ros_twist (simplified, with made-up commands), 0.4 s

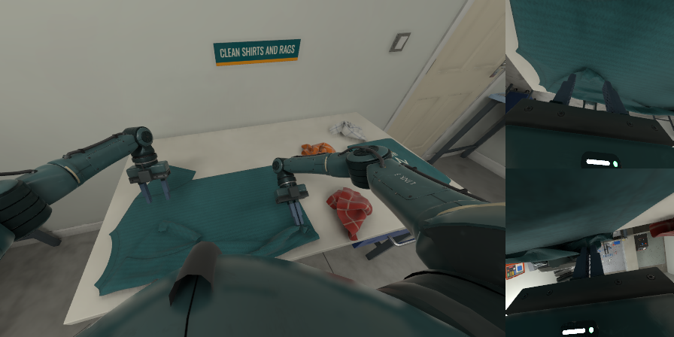R 333 -240 836, -91 1 -41, -1 -100 -1, 4. L 511 213 891, -44 1 -90, -1 -100 0, 50. Base. Head -14 46. Camera 107 -20 1378, 68 -17 -72, -25 -97 0

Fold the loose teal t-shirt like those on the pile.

right_twist: {linear: {x: 0.003, y: 0.000, z: 0.000}, angular: {x: 0.00, y: 0.00, z: 0.00}}
right_gripper: {position: 0.015}
left_twist: {linear: {x: 0.000, y: 0.000, z: 0.000}, angular: {x: 0.00, y: 0.00, z: 0.00}}
left_gripper: {position: 0.050}
cmd_vel: {linear: {x: 0.000, y: 0.000}, angular: {z: 0.000}}
head: {pan: 0.00, tilt: 0.00}
